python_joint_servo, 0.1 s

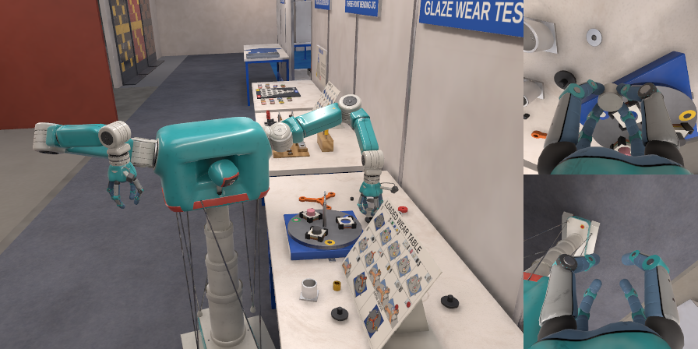R joints 107 91 -81 120 -61 96 -10, 346 -334 333, -1 0 -100, -48 -88 0, 44, tips 0 -29 123, 29 0 123, 0 29 123, -29 0 123. L joints 57 109 -80 112 -81 63 15, 315 544 113, -1 1 -100, 100 -1 -1, 27, tips 0 20 123, 21 0 122, 0 -21 122, -20 0 122. Torso joints 491. Base. Camera 1611 -265 897, -89 26 -38, 30 95 -4
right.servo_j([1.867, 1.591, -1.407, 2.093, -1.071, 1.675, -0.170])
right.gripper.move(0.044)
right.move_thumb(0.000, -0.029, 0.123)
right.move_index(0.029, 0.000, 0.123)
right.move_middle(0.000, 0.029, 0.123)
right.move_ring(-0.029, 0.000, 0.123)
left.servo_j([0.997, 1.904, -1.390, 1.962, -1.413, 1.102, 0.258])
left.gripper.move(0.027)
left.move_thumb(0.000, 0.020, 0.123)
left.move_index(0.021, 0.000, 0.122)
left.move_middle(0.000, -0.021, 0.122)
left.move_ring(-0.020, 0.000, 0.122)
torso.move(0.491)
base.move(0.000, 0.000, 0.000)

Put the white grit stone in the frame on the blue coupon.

left.servo_j([0.996, 1.908, -1.357, 2.148, -1.482, 1.109, 0.284])
left.gripper.move(0.013)
left.move_thumb(0.000, 0.005, 0.115)
left.move_index(-0.001, 0.000, 0.111)
left.move_middle(0.000, 0.000, 0.111)
left.move_ring(0.001, 0.000, 0.111)
